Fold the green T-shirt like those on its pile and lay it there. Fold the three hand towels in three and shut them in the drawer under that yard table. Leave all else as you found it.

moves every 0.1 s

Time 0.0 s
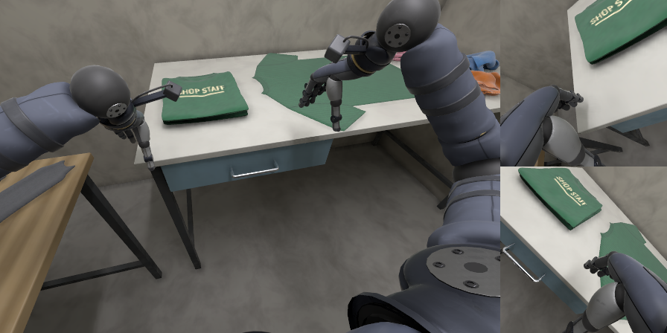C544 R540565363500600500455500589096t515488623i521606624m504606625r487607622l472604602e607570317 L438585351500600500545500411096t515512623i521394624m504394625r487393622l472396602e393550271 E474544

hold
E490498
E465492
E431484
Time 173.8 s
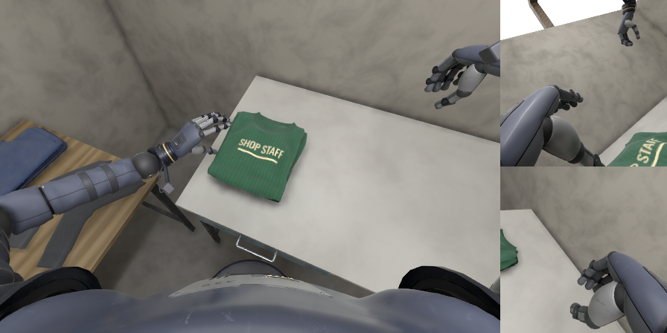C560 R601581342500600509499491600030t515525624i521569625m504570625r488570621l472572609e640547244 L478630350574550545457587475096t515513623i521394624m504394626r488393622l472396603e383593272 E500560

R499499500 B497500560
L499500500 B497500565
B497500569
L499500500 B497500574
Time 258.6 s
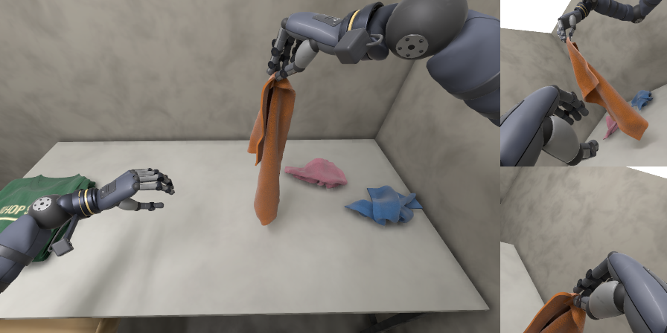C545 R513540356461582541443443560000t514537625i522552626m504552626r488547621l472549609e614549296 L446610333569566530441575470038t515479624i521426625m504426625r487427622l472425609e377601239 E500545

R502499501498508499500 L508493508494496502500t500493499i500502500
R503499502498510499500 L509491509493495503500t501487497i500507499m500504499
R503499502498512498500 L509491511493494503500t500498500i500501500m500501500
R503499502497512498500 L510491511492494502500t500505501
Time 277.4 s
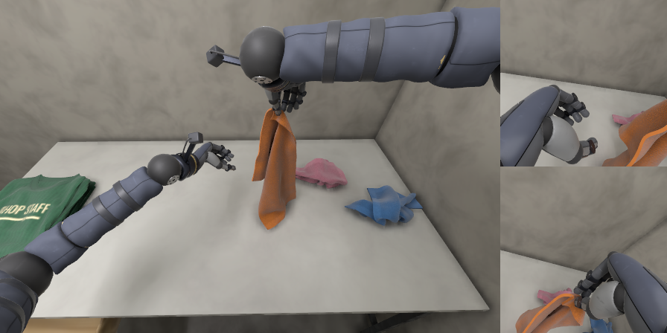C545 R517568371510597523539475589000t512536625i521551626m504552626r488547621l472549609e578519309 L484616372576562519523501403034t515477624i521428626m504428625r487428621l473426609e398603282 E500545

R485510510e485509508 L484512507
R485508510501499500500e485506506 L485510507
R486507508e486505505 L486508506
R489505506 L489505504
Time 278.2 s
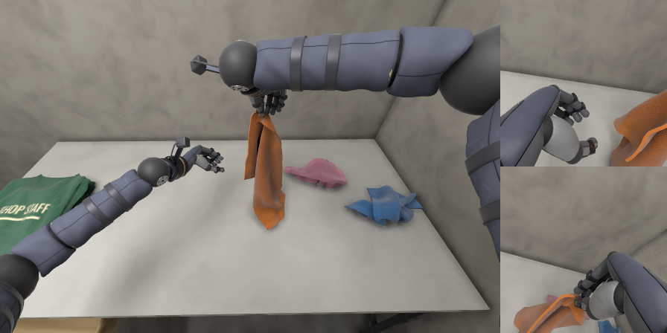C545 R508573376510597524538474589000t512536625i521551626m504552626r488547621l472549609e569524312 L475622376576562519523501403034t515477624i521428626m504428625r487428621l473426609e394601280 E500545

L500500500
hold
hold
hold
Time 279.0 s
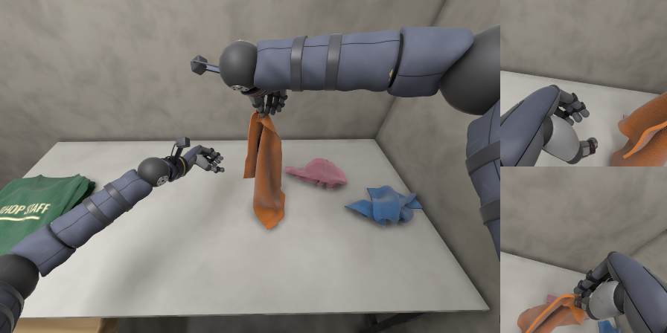C545 R508573376510597524538474589000t512536625i521551626m504552626r488547621l472549609e569524312 L475622376576562519523501403034t515477624i521428626m504428625r487428621l473426609e394601280 E500545

hold
hold
hold
hold
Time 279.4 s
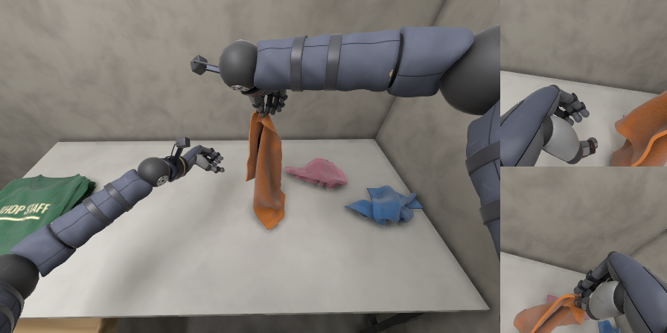C545 R508573376510597524538474589000t512536625i521551626m504552626r488547621l472549609e569524312 L475622376576562519523501403034t515477624i521428626m504428625r487428621l473426609e394601280 E500545

hold
hold
hold
hold
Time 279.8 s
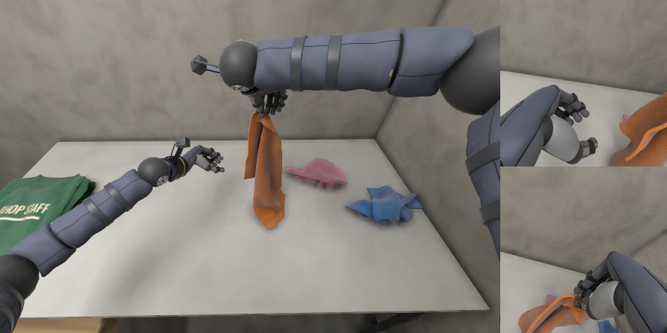C545 R508573376510597524538474589000t512536625i521551626m504552626r488547621l472549609e569524312 L475622376576562519523501403034t515477624i521428626m504428625r487428621l473426609e394601280 E500545

hold
hold
hold
hold
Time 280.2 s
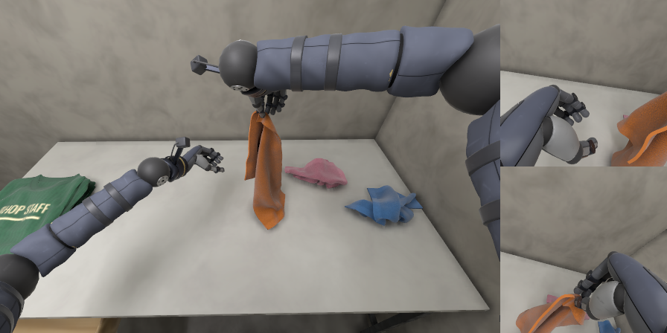C545 R508573376510597524538474589000t512536625i521551626m504552626r488547621l472549609e569524312 L475622376576562519523501403034t515477624i521428626m504428625r487428621l473426609e394601280 E500545

hold
hold
hold
hold
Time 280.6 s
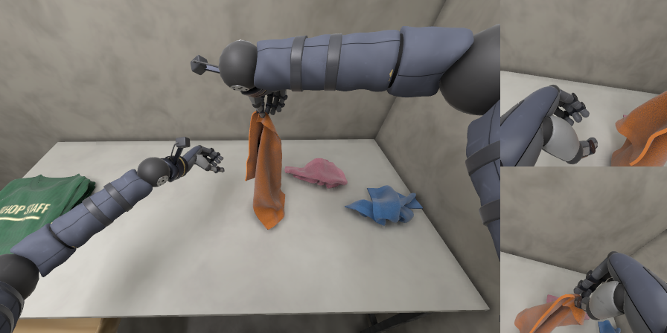C545 R508573376510597524538474589000t512536625i521551626m504552626r488547621l472549609e569524312 L475622376576562519523501403034t515477624i521428626m504428625r487428621l473426609e394601280 E500545

hold
hold
hold
hold
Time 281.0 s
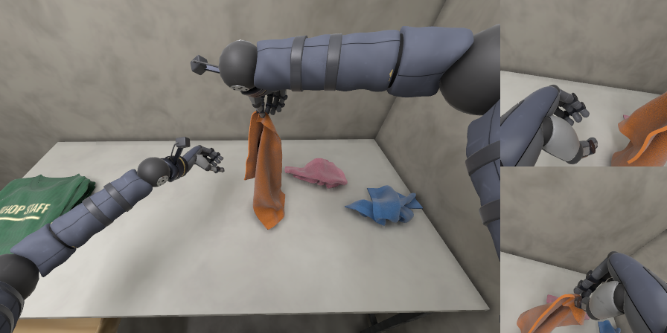C545 R508573376510597524538474589000t512536625i521551626m504552626r488547621l472549609e569524312 L475622376576562519523501403034t515477624i521428626m504428625r487428621l473426609e394601280 E500545

hold
hold
hold
hold
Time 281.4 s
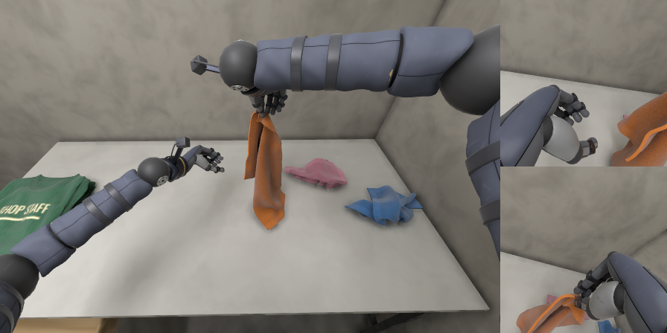C545 R508573376510597524538474589000t512536625i521551626m504552626r488547621l472549609e569524312 L475622376576562519523501403034t515477624i521428626m504428625r487428621l473426609e394601280 E500545

hold
hold
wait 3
L501500497
L502500494500499499500
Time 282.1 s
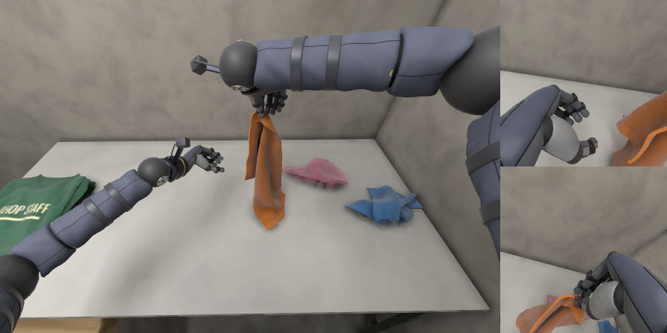C545 R508573376510597524538474589000t512536625i521551626m504552626r488547621l472549609e569524312 L476622375576562519523501403034t515477624i521428626m504428625r487428621l473426609e394601280 E500545

L503500491
L504500488500498499500
L505500487500497499500
L507501486500497499500
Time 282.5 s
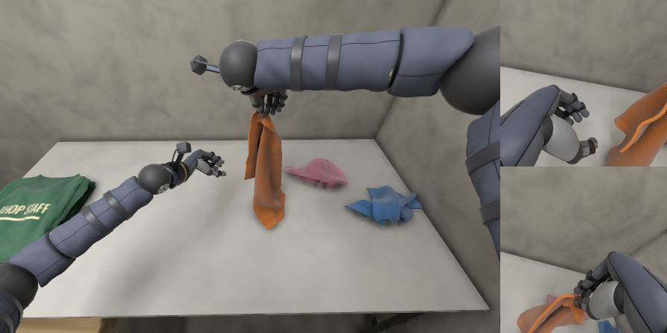C545 R508573376510597524538474589000t512536625i521551626m504552626r488547621l472549609e569524312 L477622371577561521526500404034t515477624i521428626m504428625r487428621l473426609e394604276 E500545

L507501485501497499500
L508501485501496498500
L508502486500496498500
L509502487500496498500
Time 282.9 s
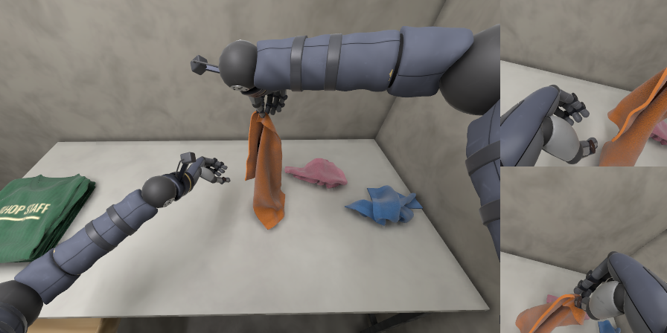C545 R508573376510597524538474589000t512536625i521551626m504552626r488547621l472549609e569524312 L480623364577559526532500405034t515477624i521428626m504428625r487428621l473426609e396610271 E500545

L511502488501495498500e509514490
L512504488501494498500
L513504490501494497500
L514503493501494497500
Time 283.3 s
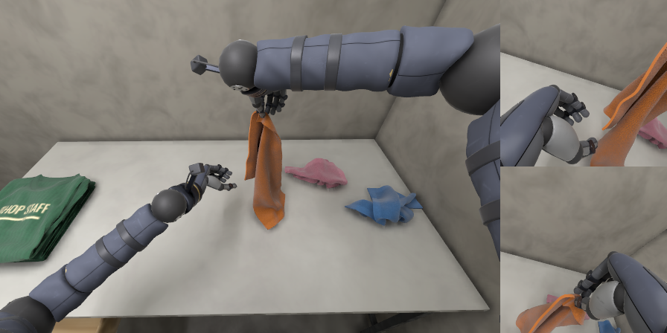C545 R508573376510597524538474589000t512536625i521551626m504552626r488547621l472549609e569523312 L486624360576555533540500408034t515477624i521428626m504428625r487428621l473426609e402617266 E500545

L514504498500494497500
L514504502500496498500
L512505507
L510504511
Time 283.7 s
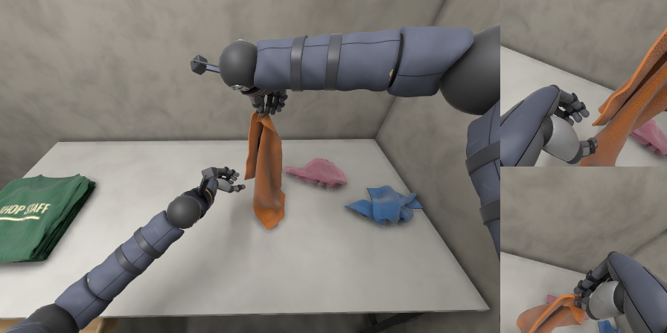C545 R508573376510597524538474589000t512536625i521551626m504552626r488547621l472549609e569523312 L491626361576553538545499411034t515477624i521428626m504428625r487428621l473426609e410622266 E500545

L509503513
R500500500 L508503512
L509501512
L510500512
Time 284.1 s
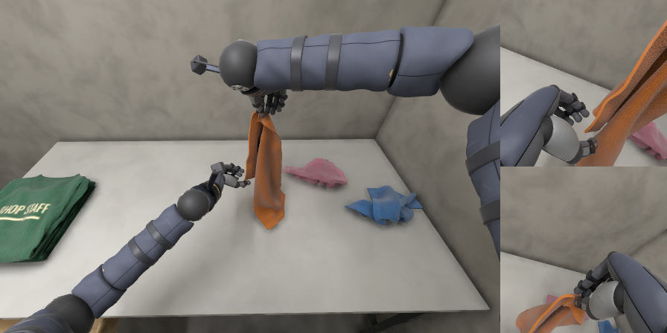C545 R508573376510597524538474589000t512536625i521551626m504552626r488547621l472549609e569524312 L495627366576553538545499411034t515477624i521428626m504428625r487428621l473426609e415622270 E500545

L510499510e509498510
L508499509e508498509
L506500507e507499506
L505500505e505499505
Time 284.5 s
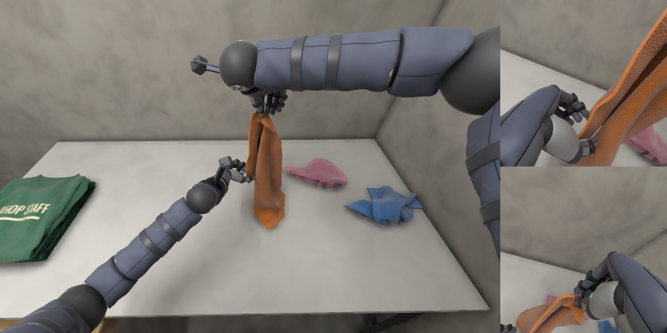C545 R508573376510597524538474589000t512536625i521551626m504552626r488547621l472549609e569524312 L499627371576553538545499411034t515477624i521428626m504428625r487428621l473426609e419622274 E500545

hold
hold
hold
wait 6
Lt500495500i500506500m500504500r500505500l500505500
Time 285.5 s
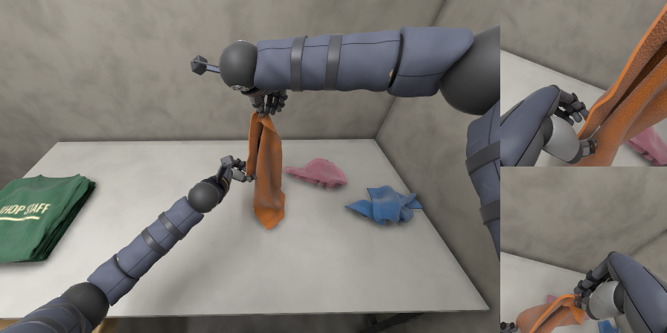C545 R508573376510597524538474589000t512536625i521551626m504552626r488547621l472549609e569524312 L500627371576553538545499411033t515477624i521428626m504429625r487428621l473426609e420621275 E500545

L501500500
L502500500i500506500m500504500r500505500
Lt500497500i500506500m500504500r500505500l500505500
L501500500t500497500i500506500m500504500r500505500l500505500
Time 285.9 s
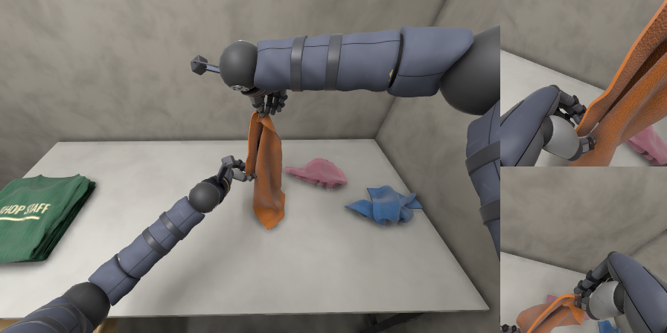C545 R508573376510597524538474589000t512536625i521551626m504552626r488547621l472549609e569524312 L500627371576553538545499411021t515472624i521437626m504434625r487435622l473433609e420622275 E500545

L501500500t500497500i500506499m500504500r500505500l500505500
Lt500496500i500506499m500504500r500505500l500505500
Li500505500m500504500r500505500l500505500
Lt500496500m500504500r500505500l500505500
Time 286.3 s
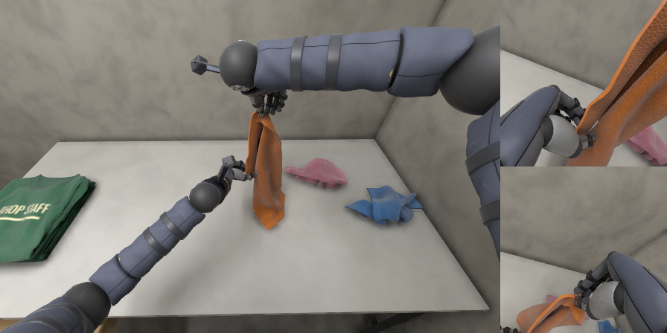C545 R508573376510597524538474589000t512536625i521551626m504552626r488547621l472549609e569524312 L500627371576553538545499411011t516468624i521443625m504439625r487442622l473439609e420622275 E500545

Lt500496500i500504500m500504500r500505500l500505500
Lt499496500i500505500m500504500r500505500l500505500
Lt499496500i500505500m500505500r500505500l500505500
Lt500496500i500505499m500505500r500505500l500505500
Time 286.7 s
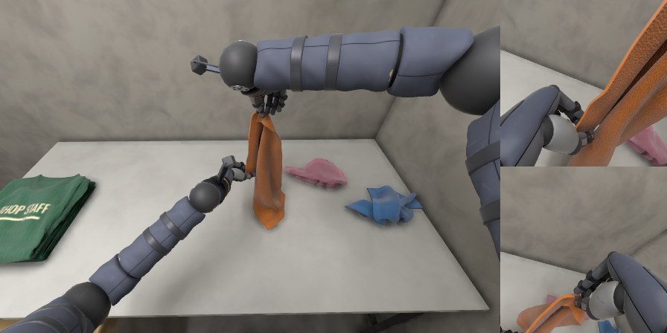C545 R508573376510597524538474589000t512536625i521551626m504552626r488547621l472549609e569524312 L500627371576553538545499411003t515464625i521448626m504444625r487448622l472445609e420622275 E500545

Lt500495500i500506499m500505500r500506500l500506500
Lt500494500m500505500l500505500
Lt500493499m500505500
Lt500497499i499503499m500505500
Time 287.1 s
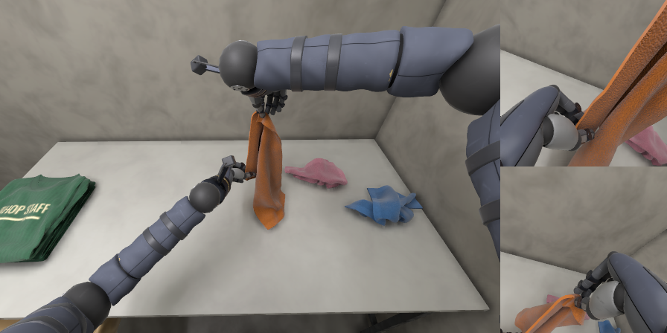C545 R508573376510597524538474589000t512536625i521551626m504552626r488547621l472549609e569524312 L500627371576553538545499411000t515463626i522448626m504449626r487453622l472451609e420622275 E500545

Lt500489497i499507498m500502499
Lt502477492i498513495m501504497
Lt504466485i498519492m501507495
Lt504464483i498520491m501509495
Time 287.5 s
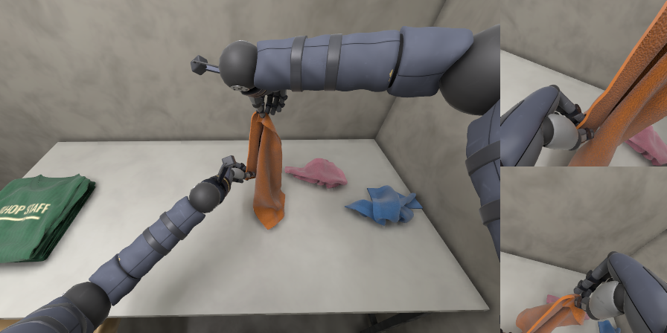C545 R508573376510597524538474589000t512536625i521551626m504552626r488547621l472549609e569524312 L500627371576553538545499411000t515461625i521448626m504450625r487453622l472451609e420622275 E500545

hold
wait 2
R501498500500498500500 L496497500500500502500
R502496501500497500500 L492493501501501504500
R503494501500496500500 L488489502501503506500
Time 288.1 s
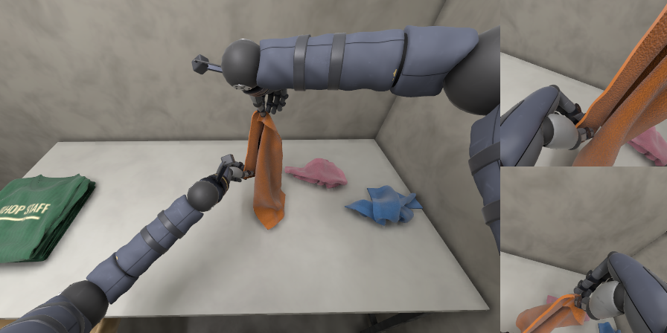C545 R509573377510597524536474590000t512536625i521551626m504552626r488547621l472549609e570523312 L499626371574555538545501411000t515461625i521448626m505449626r487453622l472451609e419621275 E500545

R504493500500495500500 L484487503501504508500
R505491501500494500500 L481484503501505509500
R506490502500494500500 L481481503501505510500
R506490501500493500500 L481479503501505511500
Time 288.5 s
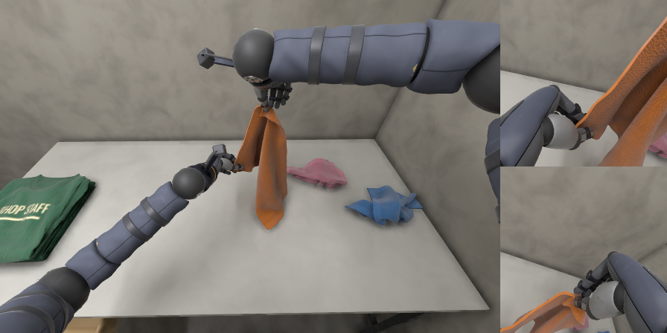C545 R511569377508597525528474592000t512536625i521551626m504552626r488547621l472549609e575522310 L491619373569564534538508408000t515461625i521448626m505449626r487453622l472451609e410613280 E500545

R506491501500493500500 L482478503501505511500e480475514
R506491502500494500500 L483477504501505511500
R505492502500494500500 L484477504501504510500
R505492501500494500500 L485477503501504510500
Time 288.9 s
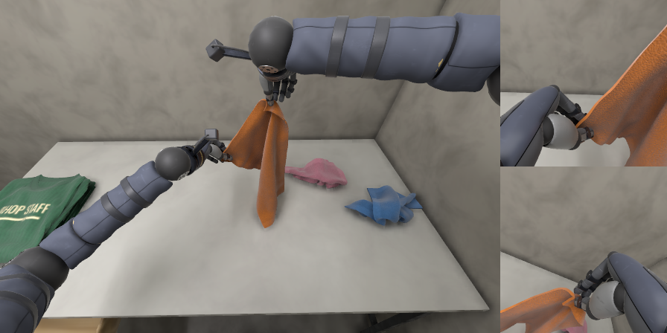C545 R513565378505597525519474595000t512536625i521551626m504551626r488547621l472549609e580522309 L482609374559575531529515406000t515461625i521448626m505449626r487453622l472451609e402603286 E500545

R505491501500494500500 L485476503501505510500
R505491501500494500500 L486475503501505509500
R505492501500494500500 L488475503501504509500
R505492501500494500500 L489474503501504510500
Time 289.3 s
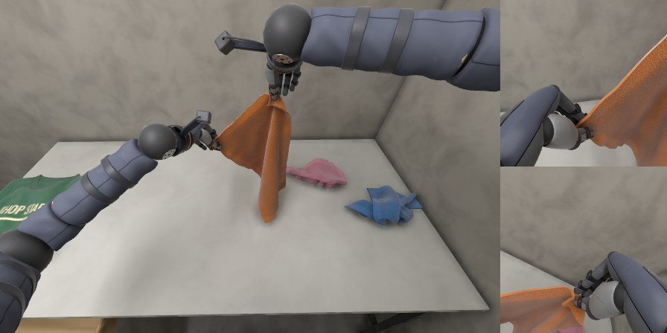C545 R515562379503597526510474596000t512536625i521551626m504552626r488547621l472549609e585521307 L476599375550582528520520404000t515461625i521448626m505449626r487453622l472451609e398594290 E500545

R506492501500495500500e508496495 L490474503501504510500
R506492502500495500500 L491474503501504509500
R505492501500494500500 L491473503500504508500e496477510
R504492501500495500500 L492473503500504508500e497476510
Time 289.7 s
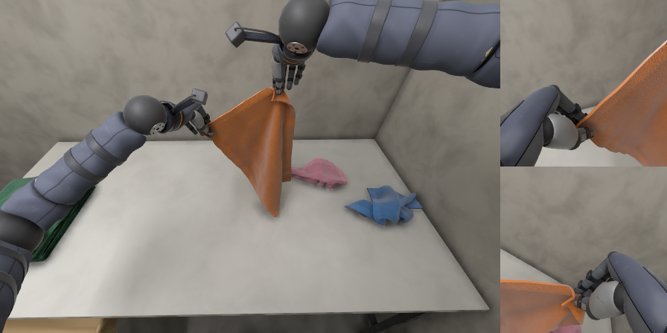C545 R517558379501597526501474597000t513536625i521551626m504552626r488547621l472549609e589521305 L471587376539588526511524403000t515461625i521448626m505449626r487453622l472451609e397584294 E500545

R505492502500495500500 L493473502501504509500
R505492502500495500500 L495473502501504509500
R505492501500495500500 L497472503501504509500
R506492501500495500500 L499472503501504509500
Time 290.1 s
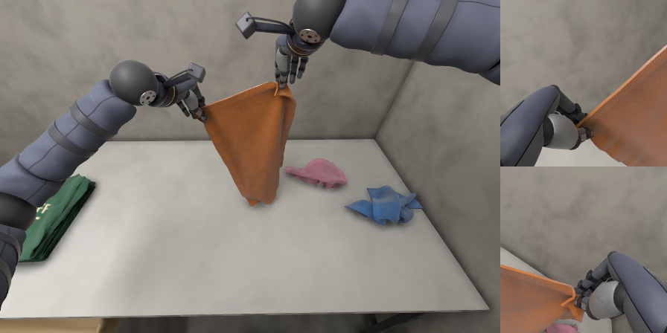C545 R519555380499597526494474596000t513536625i521552626m504552626r488547621l472549609e592521304 L469575377529593525501526403000t515460625i521448626m505449626r487453622l472451609e397575299 E500545

R506493501500494500500 L500472503501504509500
R506493501500495500500 L501472502501504508500
R506493502500495500500 L501472502501503508500
R505493501500495500500 L500472503501503508500
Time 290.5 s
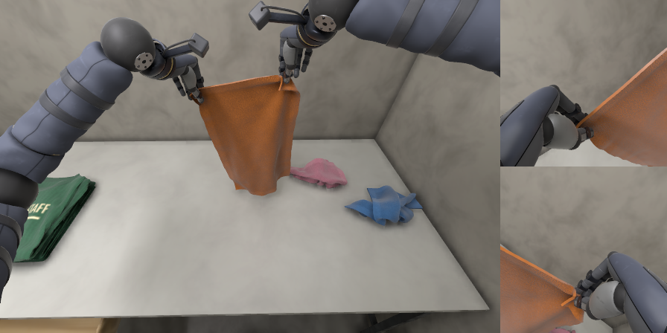C545 R521552381496597526486474596000t513536625i521552626m504552626r488547621l472549609e595521302 L469563379518595525493526404000t515460625i521448626m505449626r487453622l472451609e401566304 E500545

R505493501500495500500 L501472503501504508500
R504493501500496500500 L501474502501504507500
R504495501499496500500 L501477501501503507500
R504497501499497500500 L500482501501502505500
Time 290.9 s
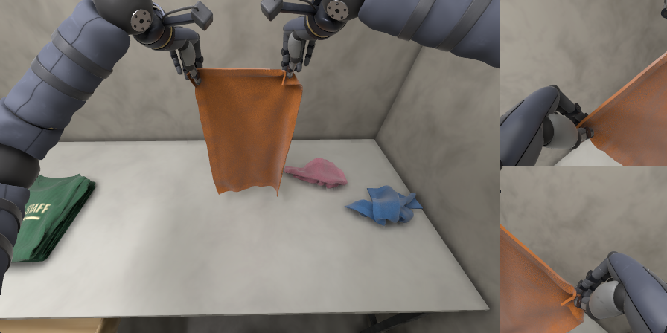C545 R522549381494597525479474594000t513536625i521552626m504552626r488547621l472549609e597522301 L469552380508596525484526405000t515460625i521448626m505449626r487453622l472451609e405557307 E500545

R503498501500498499500 L499487501501501503500
L499493501500501502500
R501500500500500500500
hold
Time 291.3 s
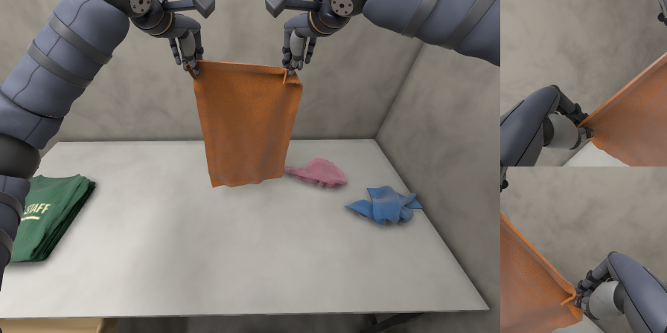C545 R523548381494597525477474594000t513536625i521552626m504552626r488547621l472549609e598522301 L469548380505597525481526405000t515460625i521448626m505449626r487453622l472451609e407554308 E500545

hold
hold
hold
hold
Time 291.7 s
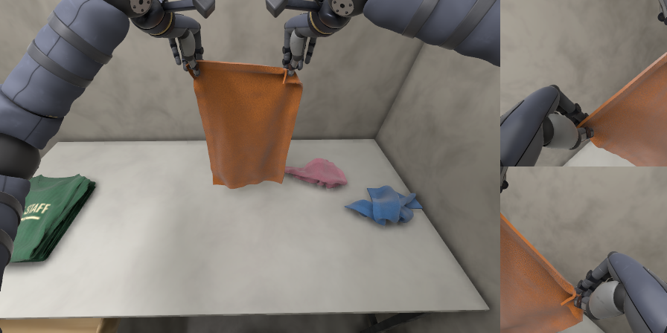C545 R523548381494597525477474594000t513536625i521552626m504552626r488547621l472549609e598522301 L469548380505597525481526405000t515460625i521448626m505449626r487453622l472451609e407554308 E500545

hold
hold
hold
hold
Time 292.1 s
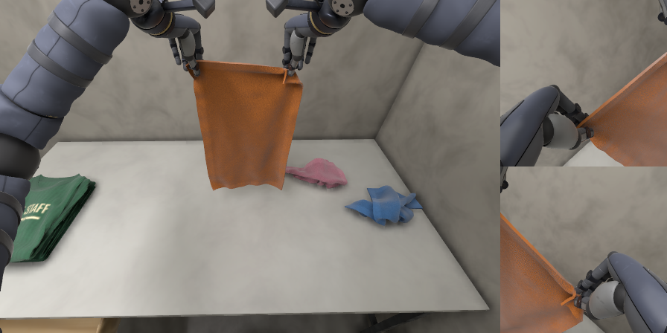C545 R523548381494597525477474594000t513536625i521552626m504552626r488547621l472549609e598522301 L469548380505597525481526405000t515460625i521448626m505449626r487453622l472451609e407554308 E500545

hold
hold
hold
hold
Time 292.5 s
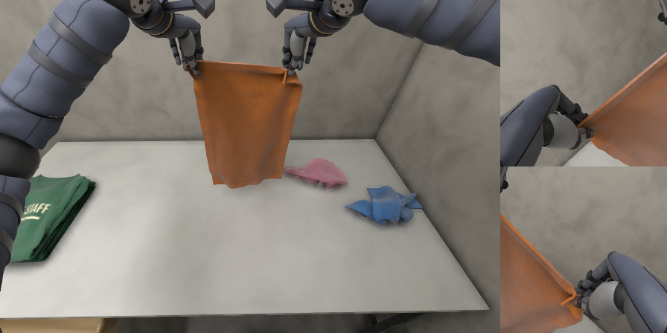C545 R523548381494597525477474594000t513536625i521552626m504552626r488547621l472549609e598522301 L469548380505597525481526405000t515460625i521448626m505449626r487453622l472451609e407554308 E500545

hold
hold
hold
hold
